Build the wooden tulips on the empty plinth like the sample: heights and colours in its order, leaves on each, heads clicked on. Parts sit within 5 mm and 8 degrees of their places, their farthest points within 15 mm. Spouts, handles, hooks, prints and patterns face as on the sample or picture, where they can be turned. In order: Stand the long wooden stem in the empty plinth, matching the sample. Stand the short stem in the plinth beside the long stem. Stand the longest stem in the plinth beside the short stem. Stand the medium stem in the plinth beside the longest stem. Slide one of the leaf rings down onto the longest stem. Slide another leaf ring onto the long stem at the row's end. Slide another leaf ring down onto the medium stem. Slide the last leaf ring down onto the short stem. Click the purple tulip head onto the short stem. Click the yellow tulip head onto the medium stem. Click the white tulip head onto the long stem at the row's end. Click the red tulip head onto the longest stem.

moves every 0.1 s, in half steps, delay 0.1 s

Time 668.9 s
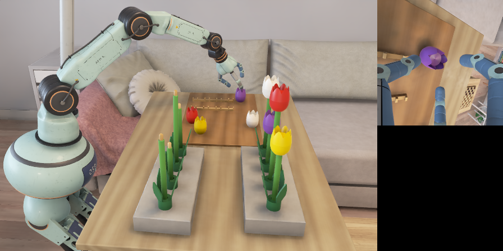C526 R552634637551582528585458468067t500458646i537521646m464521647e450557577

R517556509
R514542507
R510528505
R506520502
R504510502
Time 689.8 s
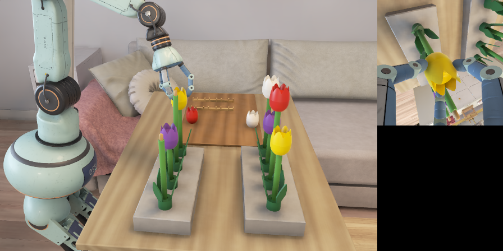C526 R488595503530590469562457434042t500471645i525516645m475514646e388516545

hold
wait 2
R502506498t500529486i461478474
R502502498t500522490i469483482m530482482
Rt500508497i488494496m511493496
R500502500t500499500i500501500m499501500
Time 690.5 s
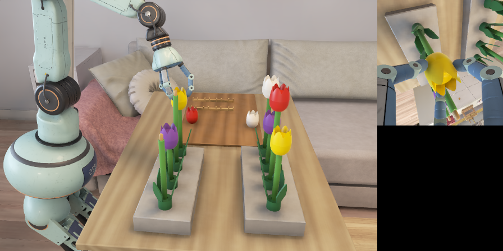C526 R488595503530590468562457434042t500471645i525516645m475515646e388516545

Rt500497500i502502500m498501500
Rt500495500i504502500m497502500
Rt500492501i507503500m493504500
Rt500492501
Rt500496501i504501500
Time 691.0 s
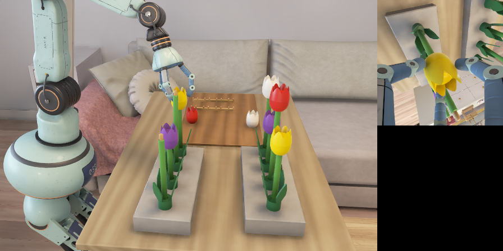C526 R488596503530590469562457434053t500465645i529519646m471517646e388516545

Rt500499501i502500501
hold
R500498500t500497501i503501501m497501501
R498488502
R496478506i502501500m498501500
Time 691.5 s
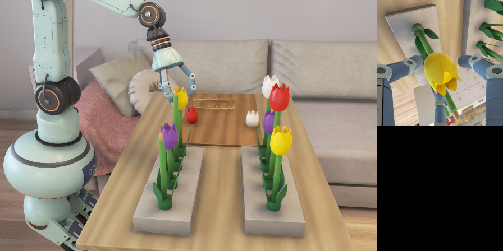C526 R488595503530590469562457434063t500461647i534520647m466520646e388516545

R493464510
R495452516
R510446535502498498500
R528450554504494496500
R548474567506492494500
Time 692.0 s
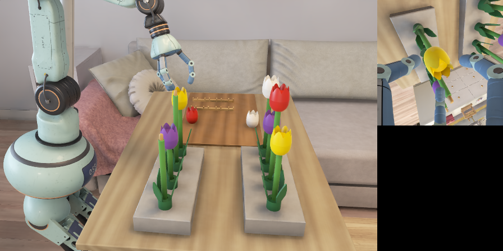C526 R488585507530590469562457434067t500458647i536521647m464521646e385516545

R561500574508490495500
R567520573510488495500
R569530573511488493500
R567536571509490491500
R569540569509488491500
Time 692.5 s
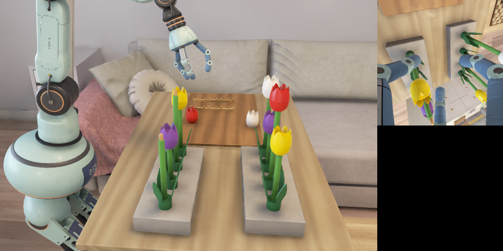C526 R503585527537590479566458437067t500458647i536521647m464521646e394517543

R570542565511488493500
R568544565511488493500
R568546565511488491500
R568548563509488491500
R568552561509488491500
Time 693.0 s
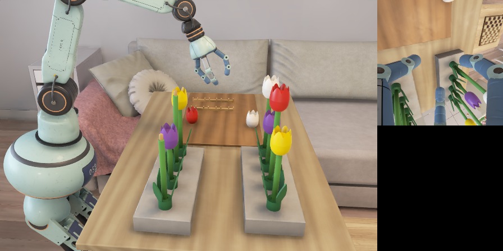C526 R522596545545589490569459440067t500458647i536521647m464521646e409521544

R568554561511490491500
R566556557511490491500
R565558553509488491500
R565566551509488491500
R561570546507492490500
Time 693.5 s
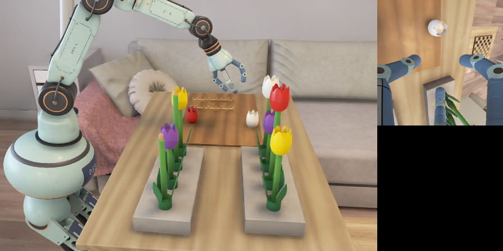C526 R540610562551586502572458444067t500458647i536521647m464521646e427528548

R552570536505494492500
R541564523504496496500
R527552512
R516538505
R506520502
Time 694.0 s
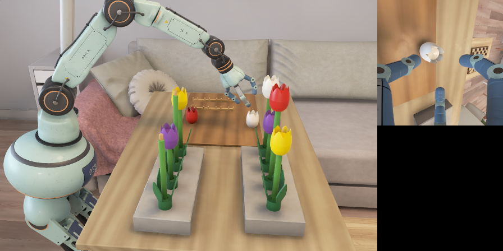C526 R552627571554584508573458446067t500458647i536521647m464521646e441539551

R502506500500500498500
R500500498
hold
hold
hold
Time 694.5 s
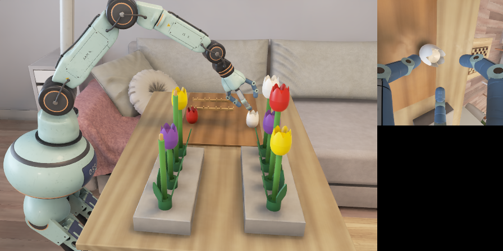C526 R553630571555583508572457446067t500458647i536521647m464521646e442540551

R504514502
R510532505500498500500
R518550505
R522558503
R520554503
R514544501
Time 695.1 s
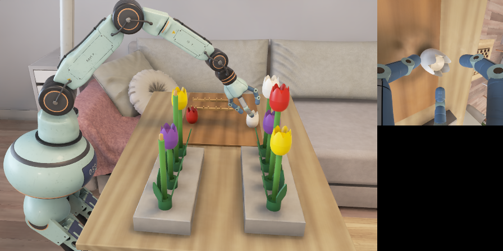C526 R557639572555583509573457447067t500458647i536521647m464521646e447545552

R510530501
R506520500
R504510502
hold
hold
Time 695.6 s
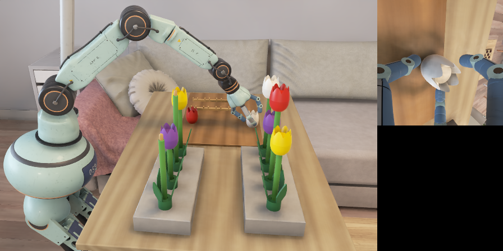C526 R559647572555583509573457447067t500458647i536521647m464521646e452550553

Rt500506500i495497500m504497501
Rm504497501
Rt500506500m504497500
Rt500506500i495497500m505497500
Rt500506500i495497500m505497500
Rt500506500i495497500m505497500
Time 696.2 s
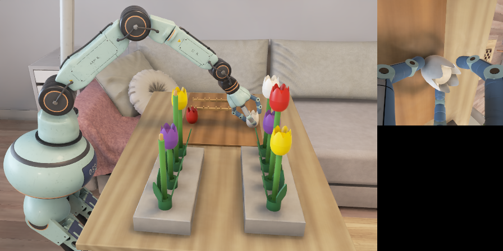C526 R559647573555583509573457447055t500465647i531518647m468518647e452550553

Rt500506500i495497500m505497500
Rt500502499i498499499m502499499
Rt500514495i482490493m518490493
Rt500526488i468481482m532482482
Rt500534481i460476471m541477471
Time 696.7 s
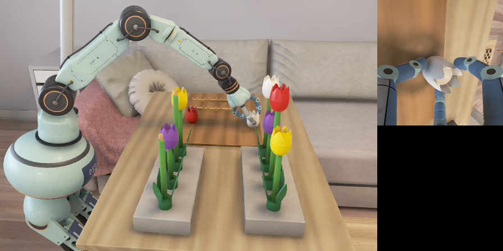C526 R559647573555583509573457447046t500470647i527516647m472516647e452550553

R500492500i461477472m540477472
R500476498t500532482i462478473
R498444498t500532483i463478474
R496418496i463477474
R495418492
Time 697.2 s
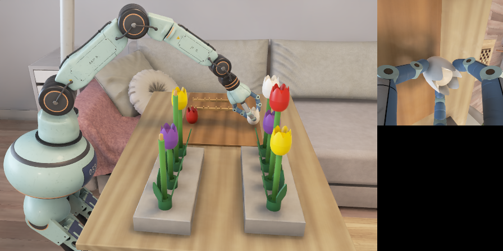C526 R559641572555583509573457447043t500472646i525515645m473515646e449547553

R497434490
R498466494
hold
hold
hold
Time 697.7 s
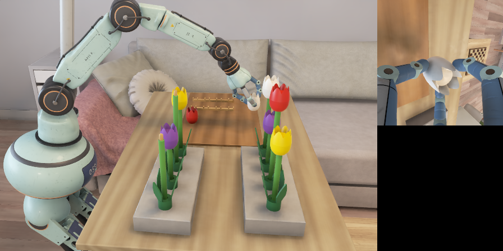C526 R558627571555583509573457447043t500472646i525515645m473515646e444542551

R495482492
R487462479500502500500
R475452456500506502500
R462448435502512506500
R455448423503518508500
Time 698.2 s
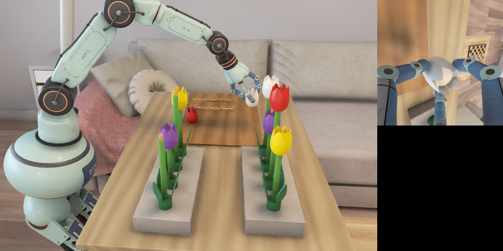C526 R553618562554584507571459443043t500472646i525515645m473515646e438536548

R452452416503524508500
R450454416501528508500
R450456416501530510500
R450458414501532510500
R452460415501532510500
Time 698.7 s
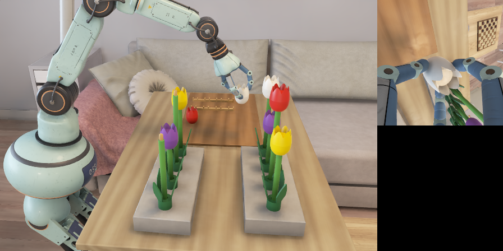C526 R541607541549587497559465427043t500472646i525515645m473515646e428529543

R452460415501532508500
R450460412501534508500
R448462412500534506500
R450462412500534506500
R450462412500534506500
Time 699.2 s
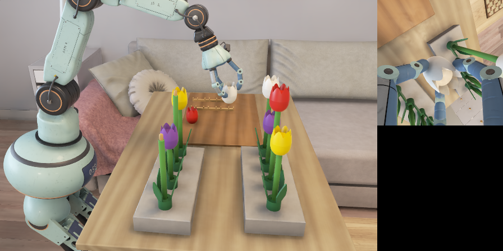C526 R527596517541590485537469412043t500472646i525515645m473515646e418524540

R450464412498534506500
R450464412498532504500
R450464414496532504500
R452466415496534504500
R450466412496534502500
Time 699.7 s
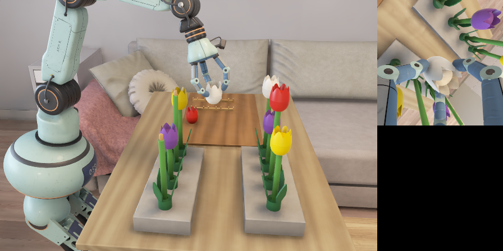C526 R513586493531591473510469405043t500472646i525515645m473515646e412522537

R448466410496534500500
R448464410494534500500
R450466412494532502500
R450470412494532500500
R450472410492532497500
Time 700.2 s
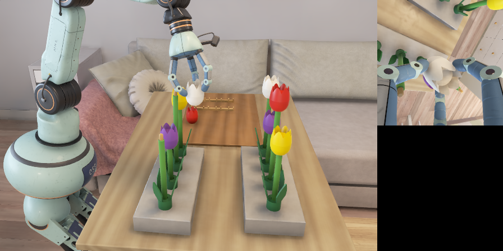C526 R499577469521590462480466408043t500472646i525515645m473515646e410521535

R450472412492530499500
R450474412494526500500
R448476410494522498500
R452486416496514498500
R457496429496508500500
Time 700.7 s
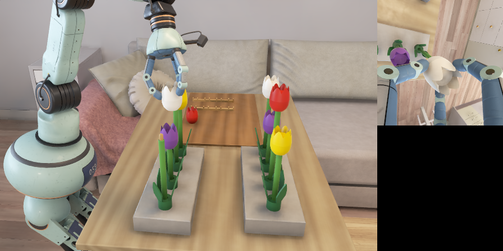C526 R485570444513588454458462417043t500472646i525515645m473515646e411522530

R473510452
R486520475
R495516492
hold
R500500502500502500500
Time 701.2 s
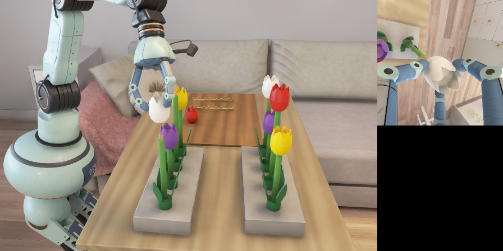C526 R480573435512587452456461419043t500472646i525515645m473515646e411523526

hold
hold
R502510500
R502522500
R500530500
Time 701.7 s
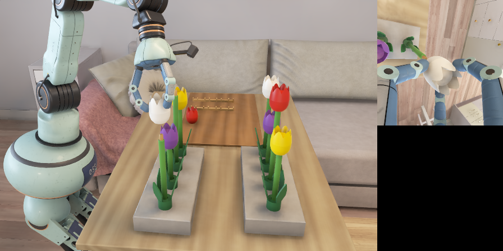C526 R480574435511587452456461419043t500472646i525515645m473515646e411523526

R500530500500500502500
R500524500
R500520500
R500516500
R500514500i463477475m540477471
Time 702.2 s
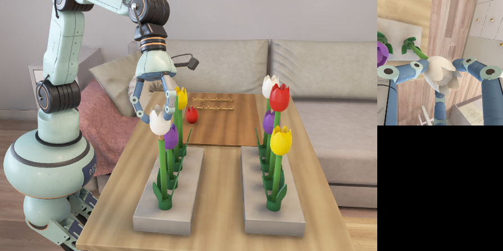C526 R480581435510587452456461419043t500472646i525515645m473515646e411523526

R500514502
R500514502
R500514504
R499516508
R499516508
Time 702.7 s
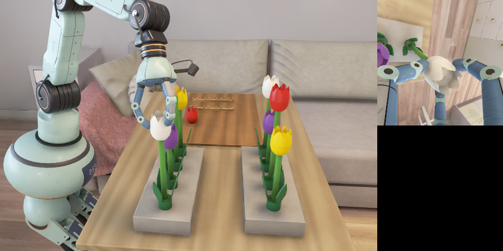C526 R480585436510587452456461419042t500472646i525515645m473516646e411523526

R500514504
R500510502
hold
R500510498
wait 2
R500506498
R500502498t500524488i470482483m532481481
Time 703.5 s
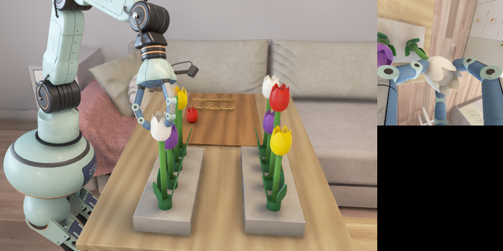C526 R480586437511587452456461419042t500472646i525515645m474516646e411523527

Rt500509497i489493496m512493496
Rt500499500i501500500m500501500
R498502498t500497500i502502500m498502500
Rt500495500i503502500m496502500
Rt500491500i506503500m493503500
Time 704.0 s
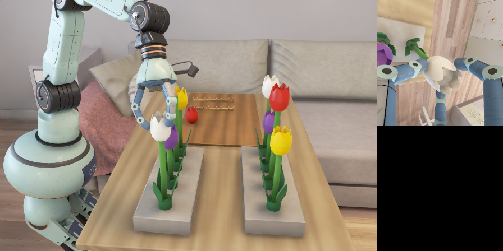C526 R480586437510587452456461419048t500469646i528517646m472518646e411523527

Ri506503500
Rm497501500
Ri502501500
hold
R500496502t500497500i502501500m498501500
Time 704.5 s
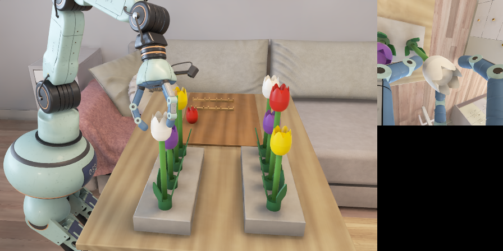C526 R480586437510587452456461419062t500461646i534520646m466520646e411523527

R500488504t500497501i502501501
R499476508
R497462514
R496450524500498500500
R499446550502494500500
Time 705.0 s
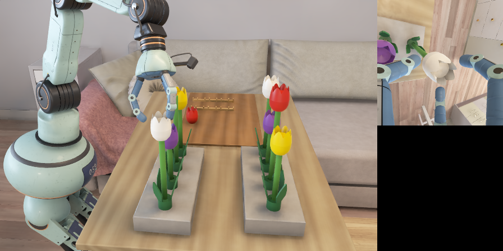C526 R479580439510587452456461419067t500458647i536521647m464521646e410522528

R501450576502488502500
R501466596504482502500
R503486604506478502500
R505500607506474504500
R505508605506472504500
